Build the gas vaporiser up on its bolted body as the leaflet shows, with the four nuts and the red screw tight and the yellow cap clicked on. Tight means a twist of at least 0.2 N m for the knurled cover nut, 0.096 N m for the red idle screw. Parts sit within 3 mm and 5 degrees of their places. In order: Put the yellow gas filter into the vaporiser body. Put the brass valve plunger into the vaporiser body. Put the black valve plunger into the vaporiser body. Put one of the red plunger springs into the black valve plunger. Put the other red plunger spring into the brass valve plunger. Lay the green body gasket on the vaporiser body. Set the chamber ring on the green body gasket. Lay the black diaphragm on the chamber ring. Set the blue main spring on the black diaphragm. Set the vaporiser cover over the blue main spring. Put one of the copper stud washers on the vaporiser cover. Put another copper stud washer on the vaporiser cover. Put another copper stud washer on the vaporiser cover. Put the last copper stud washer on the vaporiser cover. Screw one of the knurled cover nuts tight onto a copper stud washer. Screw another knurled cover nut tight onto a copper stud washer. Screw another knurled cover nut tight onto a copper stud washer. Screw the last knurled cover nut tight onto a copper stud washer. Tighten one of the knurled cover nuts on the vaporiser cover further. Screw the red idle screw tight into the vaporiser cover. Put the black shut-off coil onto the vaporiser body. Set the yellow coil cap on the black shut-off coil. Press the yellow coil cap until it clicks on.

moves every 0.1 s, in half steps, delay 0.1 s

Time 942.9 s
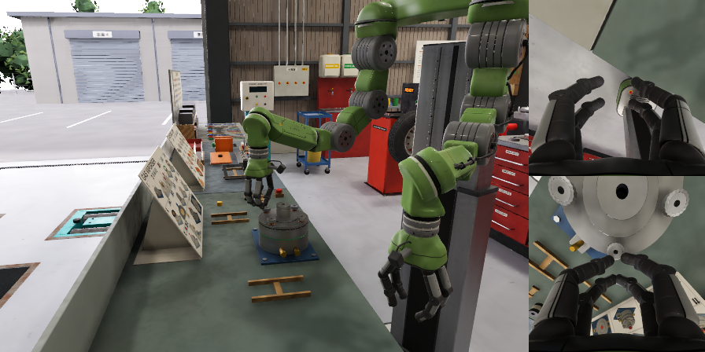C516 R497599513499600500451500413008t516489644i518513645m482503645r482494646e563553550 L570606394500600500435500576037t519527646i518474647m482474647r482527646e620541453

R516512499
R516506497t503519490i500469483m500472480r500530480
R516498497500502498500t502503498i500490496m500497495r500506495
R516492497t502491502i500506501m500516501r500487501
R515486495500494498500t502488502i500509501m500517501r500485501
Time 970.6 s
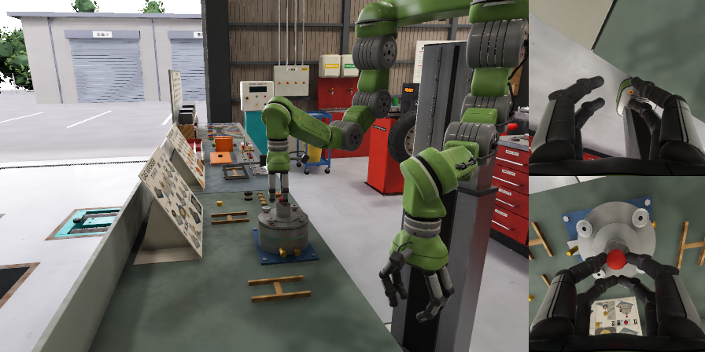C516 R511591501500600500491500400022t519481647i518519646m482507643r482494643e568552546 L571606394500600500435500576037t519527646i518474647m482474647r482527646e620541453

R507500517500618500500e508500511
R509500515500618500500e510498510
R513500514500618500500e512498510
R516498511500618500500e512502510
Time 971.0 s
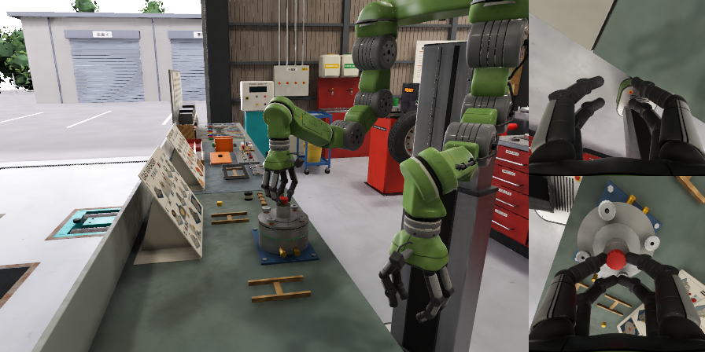C516 R513591504500600500421500439022t518481647i518518646m482507643r482494643e570552549 L571606394500600500435500576037t519527646i518474647m482474647r482527646e620541453

R518500507500618500500
R517500503500618500500
R516500501500610500500
R513500502500570500500t500510496m500498499r500502499
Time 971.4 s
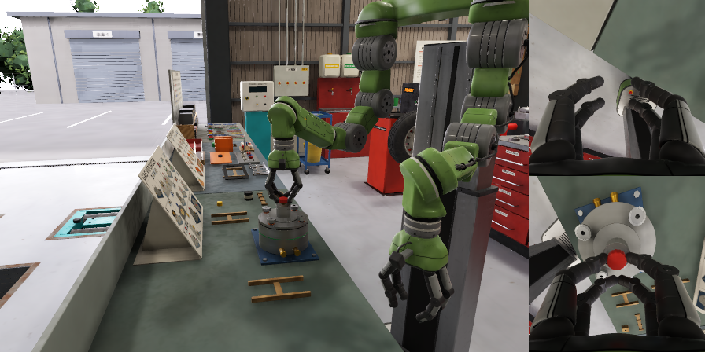C516 R516591505500600500402500518022t518481647i518519647m482507643r482494643e573554550 L570606394500600500435500576037t519527646i518474647m482474647r482527646e620541453

R506500501500528500500i499488496
Ri499488496
Ri499487495
R501498504500500500500t500511496i499486495m500496498r500504498
Ri499485495
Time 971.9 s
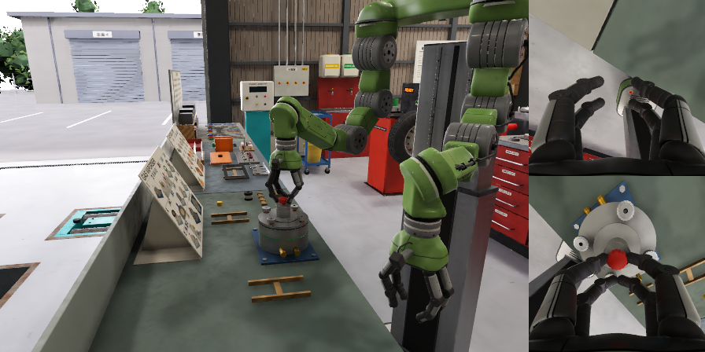C516 R517591505500600500408500539022t518482647i518519646m482507643r482494643e573555550 L570606394500600500435500576037t519527646i518474647m482474647r482527646e620542453

Rt500505498i500492498m500498499r500502499
Rt500501500i500500501m500500501r500500501
R503496504t500499500i500501500m500501500r500499500
R503494504t500499500i500502500m500502500r500498500
R498496502500476500500t500498500i500502500m500503500r500497500
R491498504500432500500t500497499i500502499m500503500r500497500
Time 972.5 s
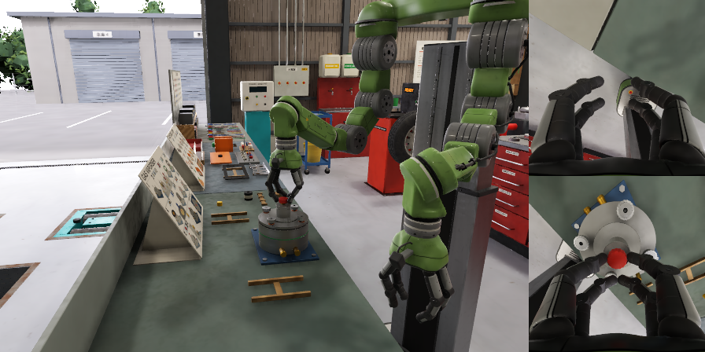C516 R517590505500600500408500539026t518480647i518522647m482508644r482493644e573555550 L570606394500600500435500576037t519527646i518474647m482474647r482527646e620542453

R484498503500398500500t500494500i500505500m500512502r500487502
R484498501500386500500t500497500i500503500m500512502r500486502
R483498497500384500500i500501500m500511502r500488502
R485500495500384500500
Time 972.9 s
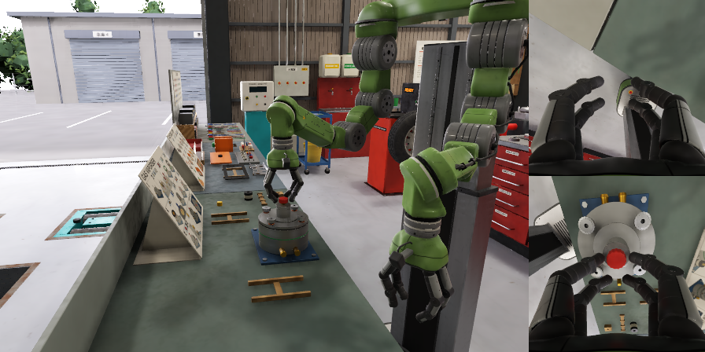C516 R514590505500600500402500478034t518475647i518525647m482518645r482482645e572552550 L570606394500600500435500576037t519527646i518474647m482474647r482527646e620542453

R488500492500384500500m500504501r500497501
R492498489500384500500r500498501
R493498487498384500500e495474493
R497498484498384500500r500499500
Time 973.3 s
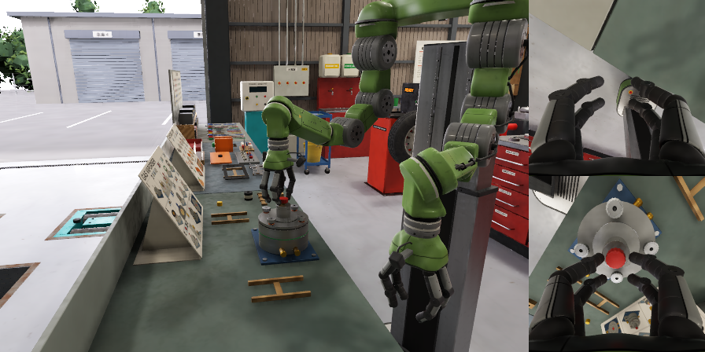C516 R511590503500600501450501413034t518475647i518525647m482524647r482476646e570548548 L570606394500600500435500576037t519527646i518474647m482474647r482527646e620542453

R501500485500384500500
R503498485500384500500
R507500484498384500500
R511500485498384500500
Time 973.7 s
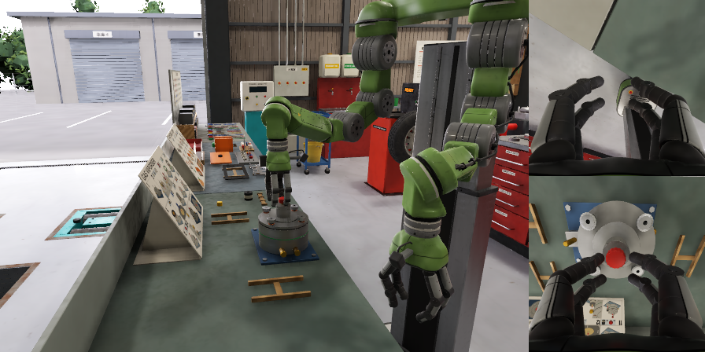C516 R511591499501600500530500405034t518475647i518525647m482525647r482475647e569544547 L570606394500600500435500576037t519527646i518474647m482474647r482527646e620541453

R515500491500382500500
R517498495500384500500
R518498496498384500500
R518498498498384500500
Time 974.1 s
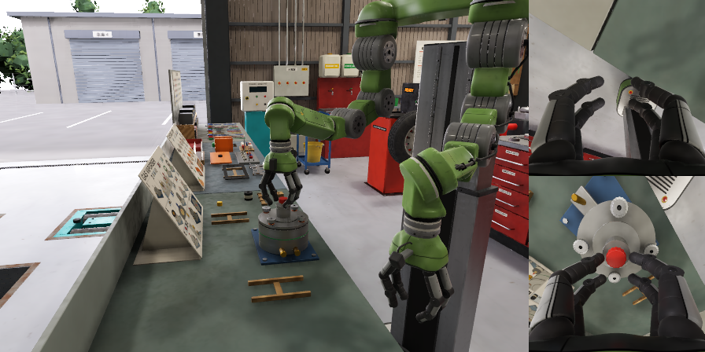C516 R514591497500600500595500468034t518475647i518525647m482525647r482475647e571540547 L570606394500600500435500576037t519527646i518474647m482474647r482527646e620541453

R519500502500384500500e511478506
R518500507500384500500
R518500509500384500500
R515498513500384500500
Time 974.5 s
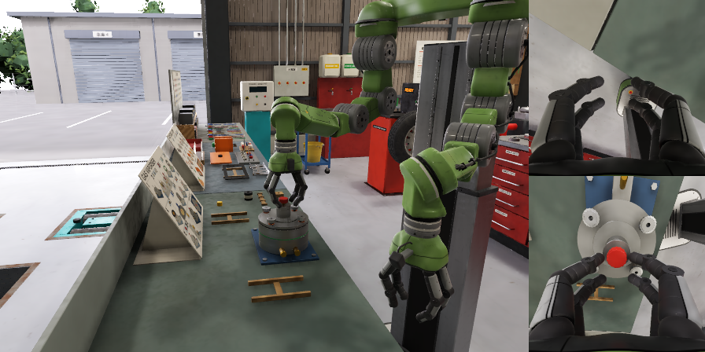C516 R517591497500600500592500539034t518475647i518525647m482525647r482475647e573537548 L570606394500600500435500576037t519527646i518474647m482474647r482527646e620541453

R513500516500384500500
R510500518500384500500e510500510
R506500519500384500500e508510511 Le498502498
R502498520500384500500e506512509 Le498498498
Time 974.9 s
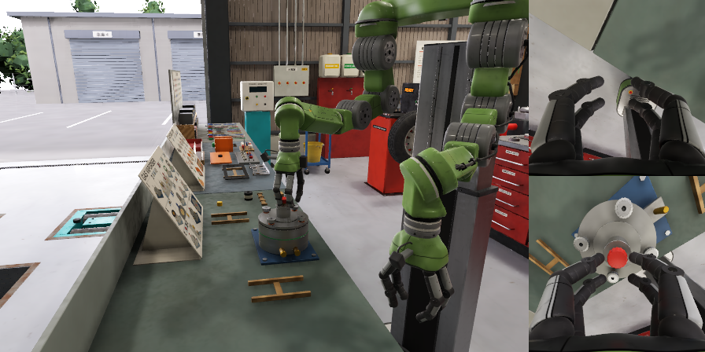C516 R519591499500600500534500594034t518475647i518525647m482525647r482475647e576535551 L570606394500600500435500576037t519527646i518474647m482474647r482527646e620542453

R498498519500384500500e504504507
R498502519500384498500e501500506
R493500516500384500500e496498503
R491500514500384500500e496498501
